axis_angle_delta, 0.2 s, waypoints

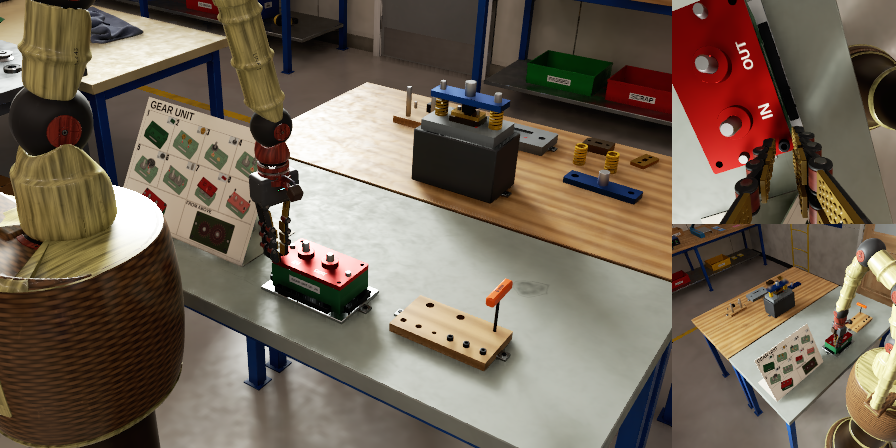R 432 -99 99, 1 0 -100, -98 21 -1, 19. Base. Camera -575 -1124 981, 66 56 -50, 65 -76 0

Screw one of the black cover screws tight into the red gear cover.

position: 0.0 0.1 0.0; rotation: 0.00 0.00 1.00 31.5
base: 0.0 0.0 0.0
